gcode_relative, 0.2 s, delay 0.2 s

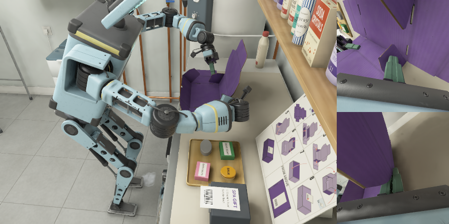R 609 -59 920, -15 92 -36, 93 0 -37, 2. L 551 155 920, 24 -67 -70, 23 74 -63, 0. Base. Camera 473 -1098 1631, -11 79 -61, 99 11 -3

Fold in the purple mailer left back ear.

T1 G91 G1 X0.0 Y0.0 Z0.0 A0.0 B0.0 C0.0 S0.4
T2 G91 G1 X10.8 Y-10.5 Z-4.6 A0.6 B-1.2 C0.5 S0.0
